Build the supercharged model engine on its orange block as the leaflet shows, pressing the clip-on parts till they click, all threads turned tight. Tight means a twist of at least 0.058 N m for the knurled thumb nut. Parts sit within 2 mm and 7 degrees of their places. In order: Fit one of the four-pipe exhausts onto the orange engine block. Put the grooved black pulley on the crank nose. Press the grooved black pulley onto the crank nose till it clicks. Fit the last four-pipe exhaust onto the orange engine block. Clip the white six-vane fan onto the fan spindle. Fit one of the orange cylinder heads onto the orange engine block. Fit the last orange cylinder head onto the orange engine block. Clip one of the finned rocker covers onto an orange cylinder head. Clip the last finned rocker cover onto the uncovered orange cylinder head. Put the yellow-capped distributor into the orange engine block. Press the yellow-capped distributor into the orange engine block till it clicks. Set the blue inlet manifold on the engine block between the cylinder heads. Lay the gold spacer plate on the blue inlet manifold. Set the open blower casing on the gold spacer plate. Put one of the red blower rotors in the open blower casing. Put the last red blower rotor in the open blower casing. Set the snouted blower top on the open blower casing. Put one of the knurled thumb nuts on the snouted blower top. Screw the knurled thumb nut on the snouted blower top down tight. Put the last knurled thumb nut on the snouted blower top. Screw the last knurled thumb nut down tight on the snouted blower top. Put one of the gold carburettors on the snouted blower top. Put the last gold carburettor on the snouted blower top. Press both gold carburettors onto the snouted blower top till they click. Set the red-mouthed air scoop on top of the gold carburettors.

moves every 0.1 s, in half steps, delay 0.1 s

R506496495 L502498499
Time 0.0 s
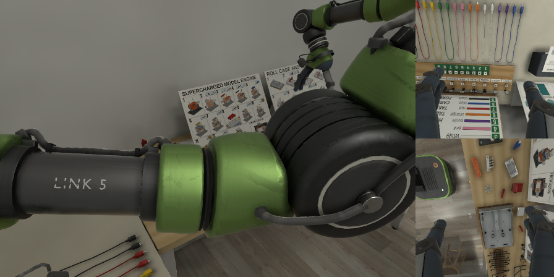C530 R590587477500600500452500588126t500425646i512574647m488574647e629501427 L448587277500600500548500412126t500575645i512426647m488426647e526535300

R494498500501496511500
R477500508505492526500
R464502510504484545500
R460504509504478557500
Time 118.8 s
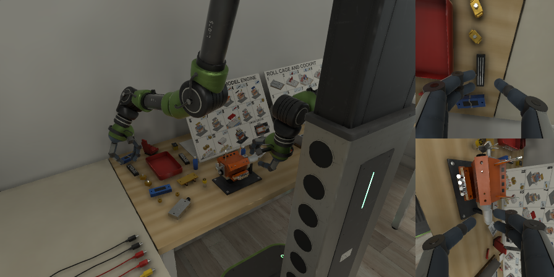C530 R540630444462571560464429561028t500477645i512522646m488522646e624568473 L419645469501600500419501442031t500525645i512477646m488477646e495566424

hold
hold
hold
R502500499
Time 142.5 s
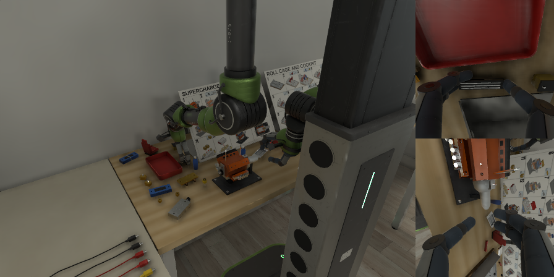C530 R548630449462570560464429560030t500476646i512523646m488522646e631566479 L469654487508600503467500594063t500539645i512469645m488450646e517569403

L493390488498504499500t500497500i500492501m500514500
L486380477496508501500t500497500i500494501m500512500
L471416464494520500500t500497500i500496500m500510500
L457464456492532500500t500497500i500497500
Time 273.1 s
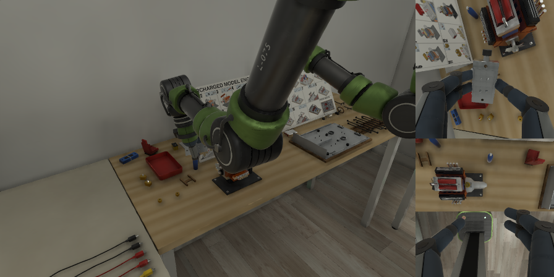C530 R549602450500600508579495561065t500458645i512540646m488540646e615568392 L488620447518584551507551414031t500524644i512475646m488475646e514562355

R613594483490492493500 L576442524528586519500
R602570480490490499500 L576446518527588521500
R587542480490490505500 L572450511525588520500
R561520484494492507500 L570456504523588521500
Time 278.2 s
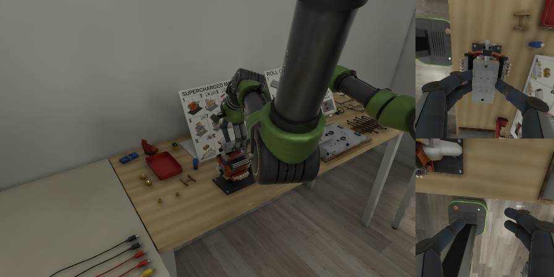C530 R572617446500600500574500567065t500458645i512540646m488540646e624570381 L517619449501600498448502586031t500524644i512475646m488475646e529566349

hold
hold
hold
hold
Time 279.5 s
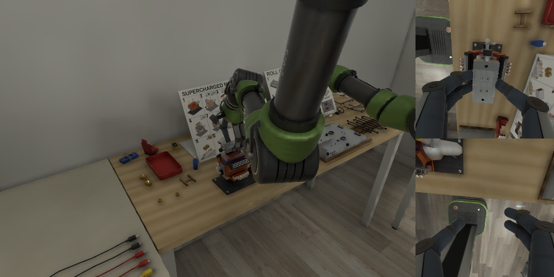C530 R572617446500600500574500567065t500458645i512540646m488540646e624569381 L517620449503600498448504586032t500524644i512476646m488476646e529566349

L500502494
L502502492
L504502495
R499500498 L503502497
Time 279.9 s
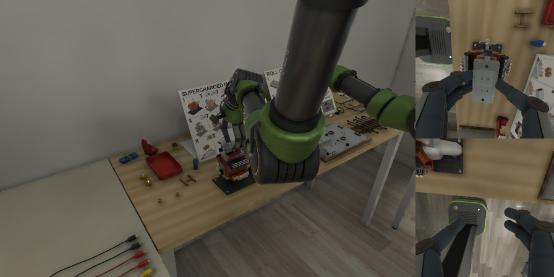C530 R572617446500600500574500567065t500458645i512540646m488540646e624569381 L517620449503600498448503586032t500524644i512476646m488476646e529566349

L502502501
L500504500
L498506499
R501498498 L499506498
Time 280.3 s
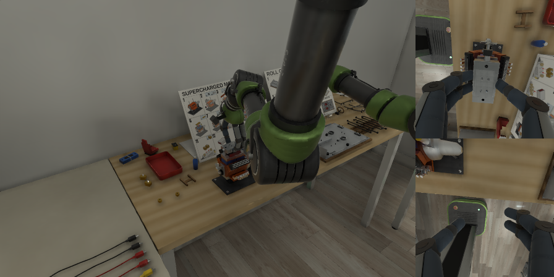C530 R572618446500600500574500567065t500458645i512540646m488540646e624569381 L517621449503600498448504586032t500525644i512476646m488476646e529566349

hold
hold
hold
hold
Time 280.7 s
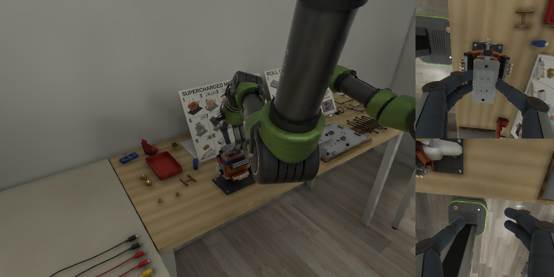C530 R572617446500600500574500567065t500458645i512540646m488540646e624569381 L517622449503600498448504586032t500525644i512476646m488476646e529566349

L499500498
L499504498
L499508498
L499510498
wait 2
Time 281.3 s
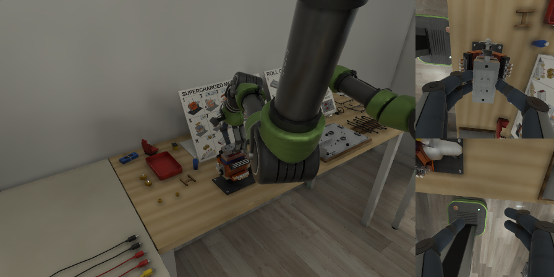C530 R572617446500600500574500567065t500458645i512540646m488540646e624569381 L517622449503600498448503586032t500524644i512476646m488476646e529566349

hold
L502506499
L504502499
hold
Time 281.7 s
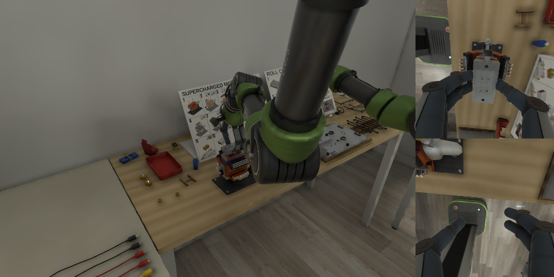C530 R572617446500600500574500567065t500458645i512540646m488540646e624569381 L517622449503600498448503586032t500525644i512476646m488476646e529566349

hold
L497496495
L493496494
L492496493
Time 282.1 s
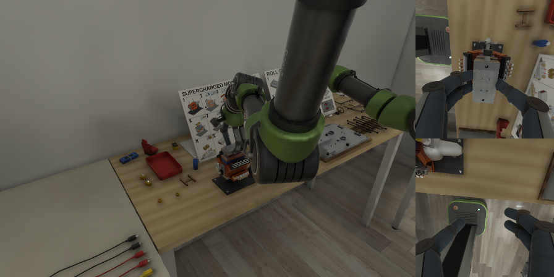C530 R572617446500600500574500567065t500458645i512540646m488540646e624570381 L517623449503600498448504586032t500525644i512476646m488476646e529566349

L495498494
L499498498
L504500499
L502502499
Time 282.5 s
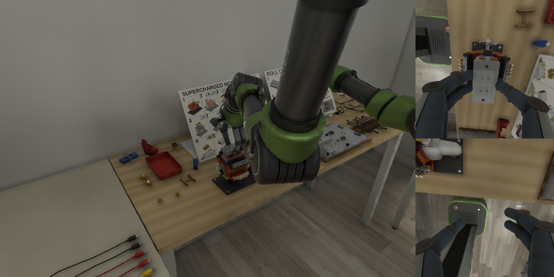C530 R572617446500600500574500567065t500458645i512540646m488540646e624569381 L517623449503600498448503586032t500525644i512476646m488476646e529566349

L501504498
hold
L499502498
hold
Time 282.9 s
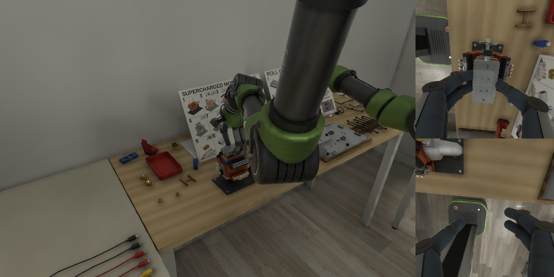C530 R572617446500600500574500567065t500458645i512540646m488540646e624569381 L517623449503600498448503586032t500525644i512476646m488476646e529566349

hold
hold
L499506498
L499512498
L499512498
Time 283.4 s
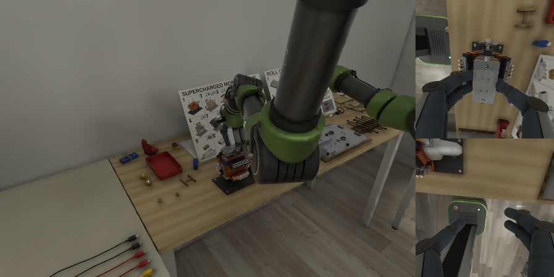C530 R572617446500600500574500567065t500458645i512540646m488540646e624569381 L517624449503600498448504586032t500525644i512476646m488476646e529566349

hold
hold
hold
hold
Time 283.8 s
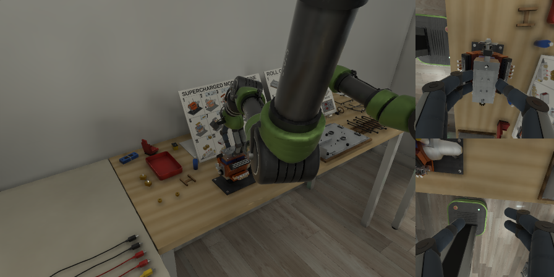C530 R572617446500600500574500567065t500458645i512540646m488540646e624569381 L517625449503600498448504586032t500525644i512476646m488476646e529566349

L499500498t500479492i500519493m500519493
Lt500493498i500507498m500507498
Lt500501500i500499500m500499500
Lt500502500i500498500m500498500
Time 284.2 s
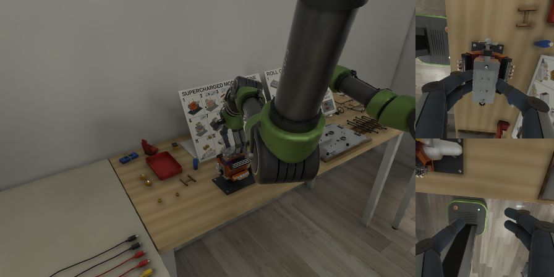C530 R572617446500600500574500567065t500458645i512540646m488540646e624569381 L517625449503600498448503586033t500525644i512475646m488475646e529566349

Lt500503500i500497500m500497500
Lt500504500i500497500m500497500
Lt500505500i500496500m500496500
Lt500503501
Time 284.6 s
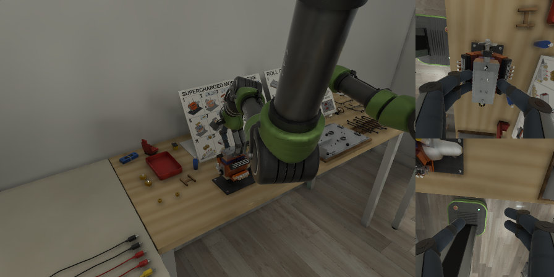C530 R572617446500600500574500567065t500458645i512540646m488540646e624569381 L517625449503600498448504586041t500529645i512472646m488472646e529566349

Lt500502501
hold
L501496498m500499500
L501482498
L499460498
L483434493500496500500
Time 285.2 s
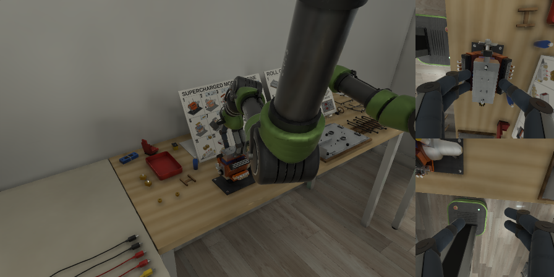C530 R572617446500600500574500567065t500458645i512540646m488540646e624569381 L517625449503600498448504586046t500532645i512469646m488469646e529566349

L460418488500490500500
L416432480502482501500
L376462474502472501500
L353504467501466502500
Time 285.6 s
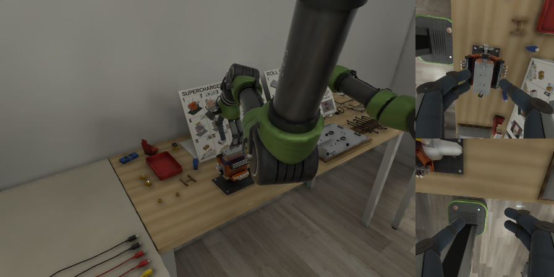C530 R572617446500600500574500567065t500458645i512540646m488540646e624569381 L512614448503600498445503583046t500532645i512469646m488469646e528566348

L344536465501464502500
L345562461501464504500
L350576456501464504500
L359588448501466504500
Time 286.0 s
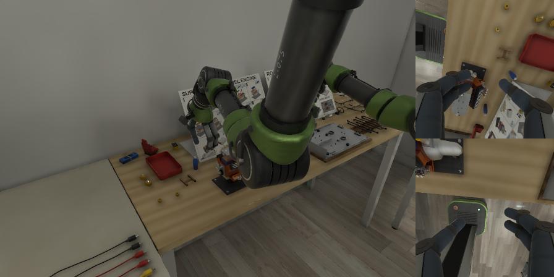C530 R572617446500600500574500567065t500458645i512540646m488540646e624569381 L489617443503600499431502572046t500532645i512469646m488469646e523566348

L366594440501468504500
L376598432501470502500
L386598427501472502500
L405592433499476502500
